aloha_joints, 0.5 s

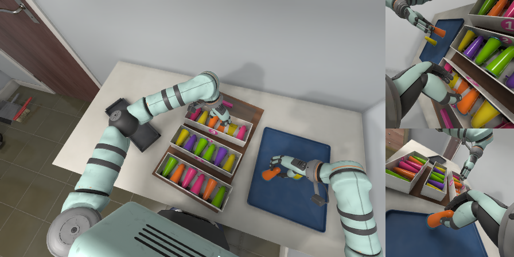R joints 31 59 2 119 126 -101 20, 439 -240 117, -16 19 -97, 55 83 7, 16, tips 13 25 104, 18 53 105, 3 55 105. L joints 91 33 -56 73 122 -96 -20, 577 8 118, 15 18 -97, 23 95 22, 37, tips 12 -14 104, 17 -63 105, 4 -63 105. Torso joints 159. Base. Camera 237 -29 760, 39 17 -91, 31 -95 -5
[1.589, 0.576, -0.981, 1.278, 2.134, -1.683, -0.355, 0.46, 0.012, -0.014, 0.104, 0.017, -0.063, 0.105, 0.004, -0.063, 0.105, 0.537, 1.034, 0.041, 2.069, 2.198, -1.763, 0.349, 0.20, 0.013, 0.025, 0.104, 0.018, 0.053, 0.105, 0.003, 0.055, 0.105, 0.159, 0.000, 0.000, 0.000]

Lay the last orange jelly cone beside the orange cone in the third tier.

[1.413, 0.690, -0.881, 1.811, 1.864, -1.451, -0.379, 0.46, 0.012, -0.014, 0.104, 0.018, -0.064, 0.105, 0.004, -0.063, 0.105, 0.819, 0.878, -0.160, 1.793, 2.309, -1.686, 0.435, 0.02, 0.015, 0.036, 0.101, 0.017, 0.048, 0.103, 0.004, 0.051, 0.104, 0.159, 0.000, 0.000, 0.000]
